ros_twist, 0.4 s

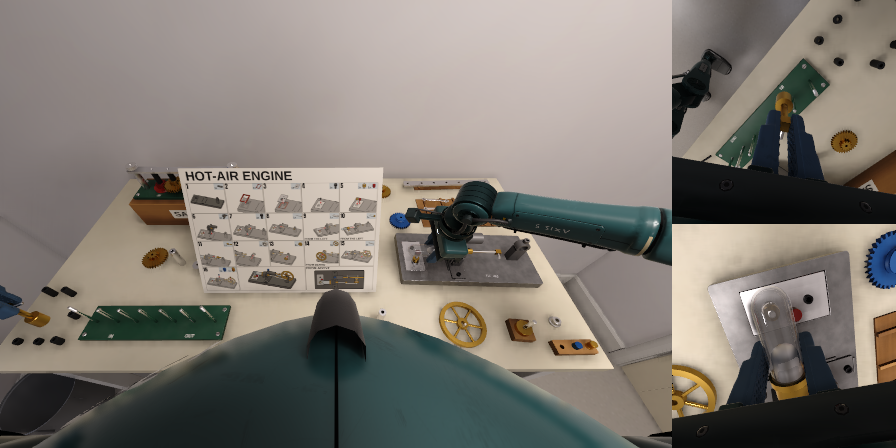R 456 -231 71, 18 4 -98, 98 -3 18, 30. L 262 510 209, 0 0 -100, 87 49 0, 9. Base. Head 0 50. Camera 106 0 593, 64 0 -77, 0 -100 0

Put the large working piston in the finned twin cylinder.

right_twist: {linear: {x: 0.000, y: -0.012, z: 0.002}, angular: {x: 0.00, y: 0.00, z: 0.00}}
right_gripper: {position: 0.000}
left_twist: {linear: {x: 0.000, y: 0.000, z: 0.000}, angular: {x: 0.00, y: 0.00, z: 0.00}}
left_gripper: {position: 0.000}
cmd_vel: {linear: {x: 0.000, y: 0.000}, angular: {z: 0.000}}
head: {pan: 0.00, tilt: 0.00}
